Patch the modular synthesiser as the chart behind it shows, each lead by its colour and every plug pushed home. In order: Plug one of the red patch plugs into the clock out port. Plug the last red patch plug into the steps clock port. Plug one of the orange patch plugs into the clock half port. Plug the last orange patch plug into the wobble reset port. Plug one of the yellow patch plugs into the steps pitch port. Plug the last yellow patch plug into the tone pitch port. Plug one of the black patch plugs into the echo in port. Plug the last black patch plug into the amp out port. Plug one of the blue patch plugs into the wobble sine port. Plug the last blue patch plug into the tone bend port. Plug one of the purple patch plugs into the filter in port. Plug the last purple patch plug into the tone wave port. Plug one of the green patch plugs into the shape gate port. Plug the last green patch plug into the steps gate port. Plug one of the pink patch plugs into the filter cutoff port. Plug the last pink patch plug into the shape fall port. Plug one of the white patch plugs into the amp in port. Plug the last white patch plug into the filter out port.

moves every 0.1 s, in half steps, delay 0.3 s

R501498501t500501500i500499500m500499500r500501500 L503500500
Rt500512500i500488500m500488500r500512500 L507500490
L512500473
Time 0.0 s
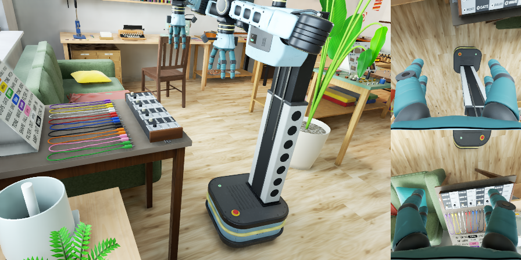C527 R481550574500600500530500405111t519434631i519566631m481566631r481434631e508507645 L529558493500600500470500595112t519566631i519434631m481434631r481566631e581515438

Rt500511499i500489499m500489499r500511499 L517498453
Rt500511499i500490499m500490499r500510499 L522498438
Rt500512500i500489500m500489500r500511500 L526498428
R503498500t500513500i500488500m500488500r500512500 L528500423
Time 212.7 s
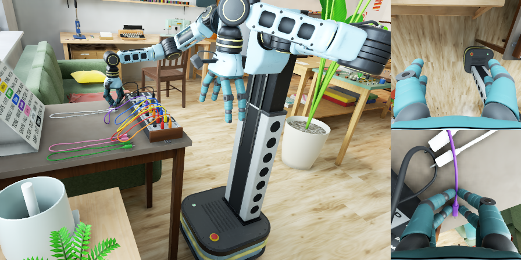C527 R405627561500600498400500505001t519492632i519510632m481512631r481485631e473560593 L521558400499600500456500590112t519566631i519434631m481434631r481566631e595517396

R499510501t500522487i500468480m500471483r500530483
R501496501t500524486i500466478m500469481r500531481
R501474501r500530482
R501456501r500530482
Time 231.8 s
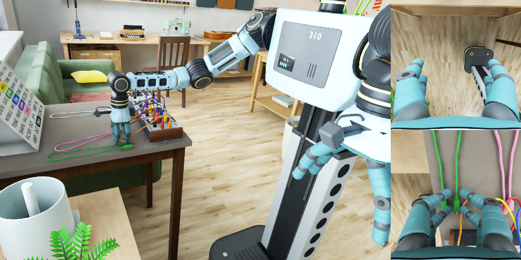C527 R439623463498600499456500590013t519485631i519515631m481515631r481485631e509564497 L558558322500600500457500590112t519566631i519434631m481434631r481566631e633517317

R461516483
R471532487
R486536495
R499532501
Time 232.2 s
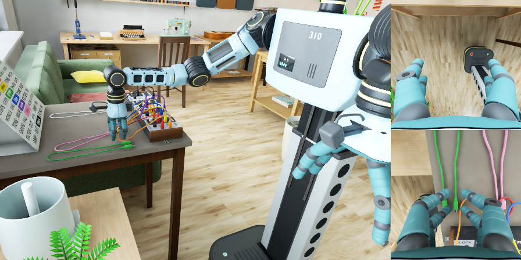C527 R436618462498600499457500590016t519483631i519516631m481517631r481484631e506561495 L558558322500600500457500590112t519566631i519434631m481434631r481566631e633517317

R510524504
R523516510
R530506514
R537502518
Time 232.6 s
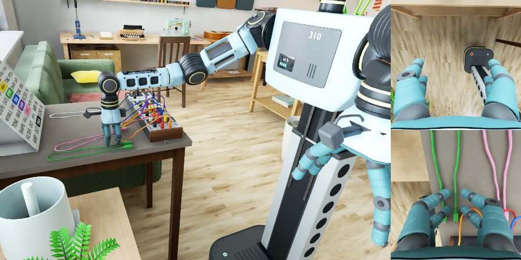C527 R432624460499600499457500590017t519483631i519516631m481517631r481483631e503558488 L558558322500600500457500590112t519566631i519434631m481434631r481566631e633517317

R536500520
R527500515
hold
hold
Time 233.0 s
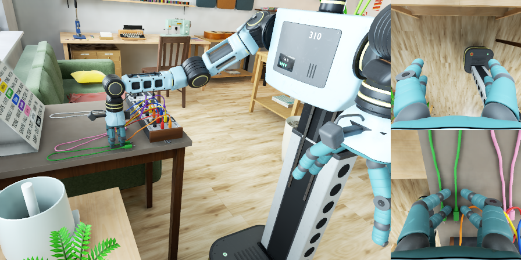C527 R436626462498600499457500590017t519483631i519516631m481517631r481483631e507562493 L558558322500600500457500590112t519566631i519434631m481434631r481566631e633517317

hold
hold
hold
hold
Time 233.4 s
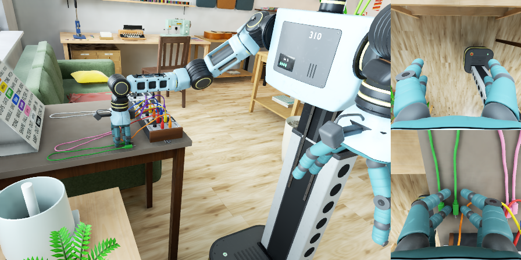C527 R439626464498600499457500590017t519483631i519516631m481517631r481483631e509565496 L558558322500600500457500590112t519566631i519434631m481434631r481566631e633517317

R500502500
R501512499
R503520500t500505500i500496500m500495500r500505500
R503518500
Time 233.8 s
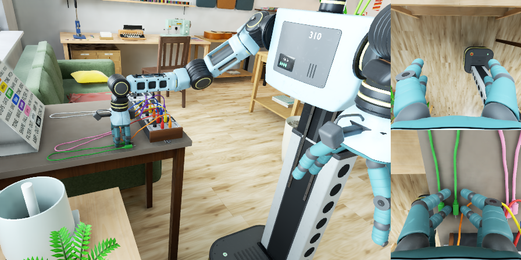C527 R439626464498600499457500590017t519483631i519516631m481517631r481483631e509564496 L558558322500600500457500590112t519566631i519434631m481434631r481566631e633517317

R501520501t500505500i500496500
Rt500505500i500496500m500495500r500505500
Rt500505500i500496500r500505500
Rt500505500i500496500m500494500
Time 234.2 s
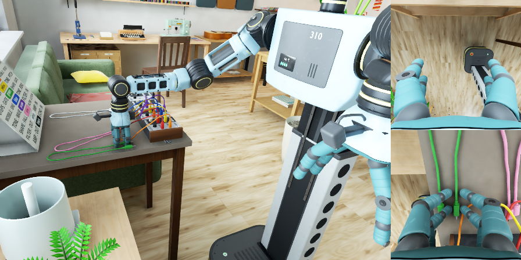C527 R439627463498600499457500590011t519487631i519514631m481516631r481485631e509564495 L559557322500600500457500590112t519566631i519434631m481434631r481566631e633517317

Rt500505500i500496500r500505500
Rt500505500i500496500r500506500
Rt500505500i500495500m500494500
Rt500506499i500494499m500498499r500501499
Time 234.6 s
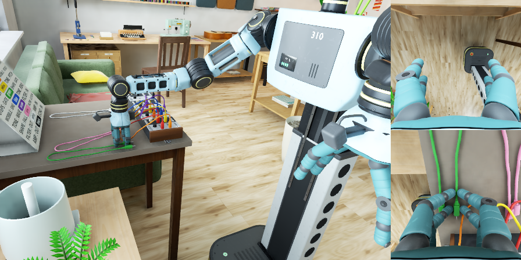C527 R439627463499600500457500590001t519493631i519510631m481515632r481487631e508564494 L559558322500600500457500590112t519566631i519434631m481434631r481566631e633517317

R502520504i500493499
R500514506t500506497i500491496m500492497r500507497
R500502506t500514493i500480490m500480492r500519492
R500480506t500521487i500470481m500471484r500529484
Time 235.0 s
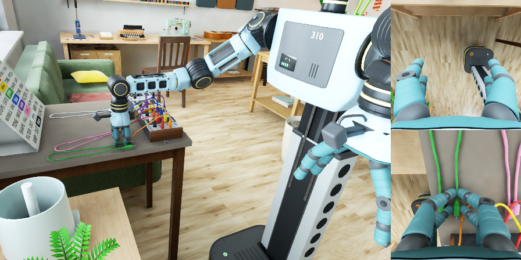C527 R439627463498600500457500590000t519495632i519510632m481515632r481489632e508564495 L559558322499600500457500590112t519566631i519434631m481434631r481566631e633517317

R502458504t500523486i500467478m500468481r500531481
R503454503
hold
hold
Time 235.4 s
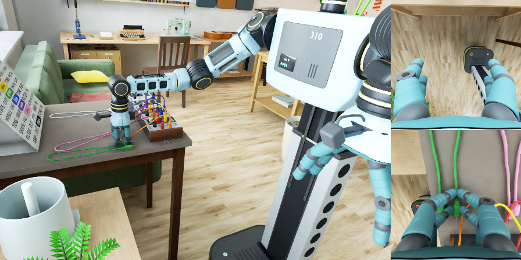C527 R439626463498600499457500590000t519495632i519509632m481513631r481491631e509565496 L558558322500600500457500590112t519566631i519434631m481434631r481566631e633517317

R501498501
hold
hold
hold
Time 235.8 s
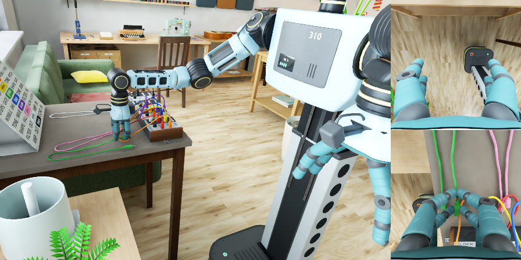C527 R439621463498600499457500590000t519496632i519509632m481513631r481491631e509564497 L558557322500600500457500590112t519566631i519434631m481434631r481566631e633517317

R503474503
R503448506497500503500
R502414521491500516500e512498555
R506396541484500532500
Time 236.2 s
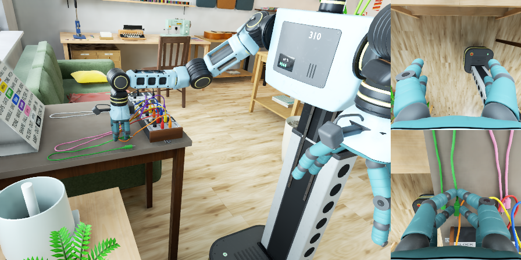C527 R439621463498600499457500590000t519496632i519509632m481513631r481491631e509564497 L558558322500600500457500590112t519566631i519434631m481434631r481566631e633517317

R511388562482502549500
R515392572481502559500
R518404577481504564500
R520418579483506566500
